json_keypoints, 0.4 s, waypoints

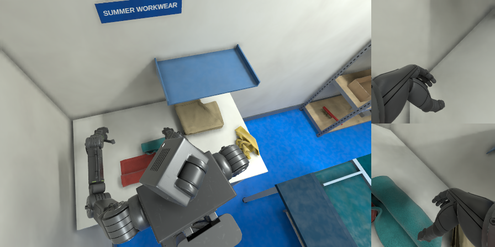R 454 -107 84, 3 5 -100, 100 -7 3, 70, tips 13 -2 105, 18 81 106, 3 80 105, -11 81 102, -23 82 89. L 608 211 131, 8 -2 -100, -96 28 -8, 42, tips 13 -12 105, 18 -66 105, 3 -67 105, -10 -67 102, -23 -69 92. Base. Camera -4 74 1214, 39 -27 -88, -48 -88 6
{"right": {"points": [449.7, -112.9, 204.2, 408.8, -103.7, 83.0, 498.6, -110.1, 85.7], "thumb": [12.8, -2.1, 104.6], "index": [17.5, 80.5, 105.6], "middle": [3.3, 80.5, 105.2], "ring": [-10.6, 81.2, 102.2], "little": [-23.4, 81.5, 89.1]}, "left": {"points": [598.2, 214.0, 250.6, 578.0, 220.0, 128.5, 637.4, 202.7, 133.6], "thumb": [12.6, -11.9, 104.6], "index": [17.9, -66.4, 105.2], "middle": [3.5, -66.7, 105.5], "ring": [-10.2, -66.8, 101.9], "little": [-23.0, -68.8, 91.8]}, "base": [0.0, 0.0, 0.000]}

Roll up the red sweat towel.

{"right": {"points": [441.1, -110.8, 207.7, 401.5, -102.8, 85.9, 492.1, -109.1, 89.9], "thumb": [12.7, -2.2, 104.5], "index": [17.4, 80.8, 105.8], "middle": [3.3, 80.6, 105.2], "ring": [-10.5, 81.3, 102.2], "little": [-23.7, 82.1, 89.4]}, "left": {"points": [590.3, 215.4, 255.0, 570.4, 221.4, 132.7, 630.5, 203.9, 138.2], "thumb": [12.6, -11.1, 104.6], "index": [17.9, -66.2, 105.2], "middle": [3.5, -67.4, 105.5], "little": [-22.6, -68.5, 91.7]}, "base": [-82.3, 19.7, -0.022]}
